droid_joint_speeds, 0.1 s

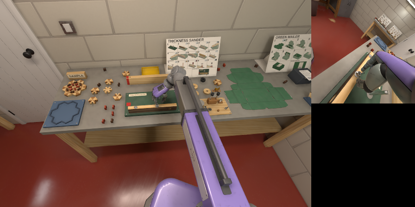R joints -26 86 170 36 -92 -101, 561 363 106, 1 0 -100, -58 82 -1, 9, tips 15 27 122, 15 66 123, 7 37 86, -9 32 78, -18 32 70. Torso joints 697. Base. Camera 26 197 829, 57 20 -80, 33 -94 0

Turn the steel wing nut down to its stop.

[-0.19, -0.05, 0.197, -0.44, -0.76, -1.37, 0.89, 0.000, 0.000, 0.000, 0.000, 0.000, 0.000, 0.000, 0.000, 0.000, 0.000, 0.000, 0.000, 0.000, 0.000, 0.000, 0.000, 0.000, 0.000, 0.00]
